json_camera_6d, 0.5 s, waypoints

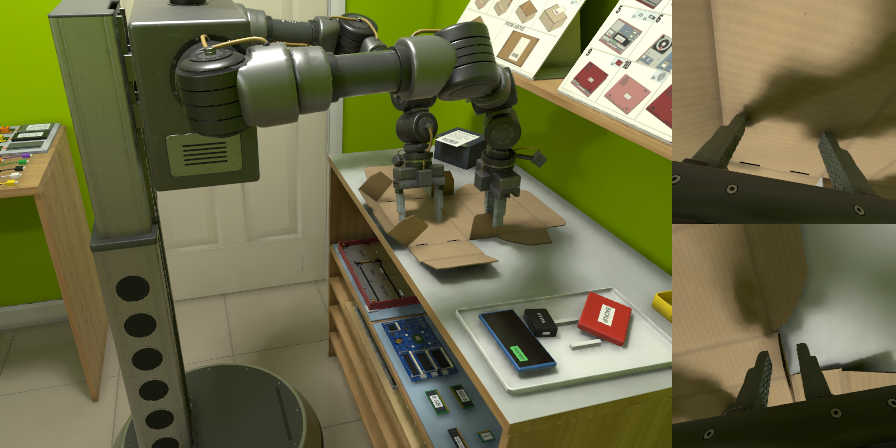R 348 -16 1210, 7 86 51, 24 48 -84, 29. L 198 -15 1286, 7 98 17, 97 -11 21, 79. Base. Camera 633, 1 -87 -49
{"right": {"position": [0.348, -0.016, 1.210], "rotation": [0.968, -0.182, 0.171, 0.239, 0.481, -0.844], "gripper": 0.029}, "left": {"position": [0.198, -0.015, 1.286], "rotation": [-0.229, -0.151, 0.962, 0.971, -0.107, 0.214], "gripper": 0.079}, "base": [0.000, 0.000, 0.000]}

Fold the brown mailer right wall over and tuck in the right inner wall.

{"right": {"position": [0.349, -0.003, 1.218], "rotation": [0.969, -0.186, 0.166, 0.237, 0.482, -0.844], "gripper": 0.000}, "left": {"position": [0.196, -0.004, 1.292], "rotation": [-0.225, -0.157, 0.962, 0.972, -0.104, 0.211], "gripper": 0.080}, "base": [0.000, 0.000, 0.000]}
